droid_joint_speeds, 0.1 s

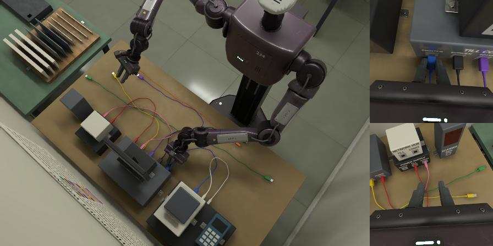R joints 75 103 -89 120 -39 -23 -67, 469 -477 223, 63 -17 -76, -26 -96 0, 29. L joints 42 5 -69 64 -8 -60 -105, 621 -48 37, 64 0 -77, -1 -100 -1, 17. Torso joints 847. Base. Camera 807 232 1475, -27 -24 -93, -64 77 -1

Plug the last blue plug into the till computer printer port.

[0.00, 0.00, 0.00, 0.00, 0.00, 0.00, 0.00, 0.74, 0.04, -0.05, 0.03, -0.12, -0.03, 0.06, -0.01, 1.00, 0.000, 0.000, 0.000, 0.00]
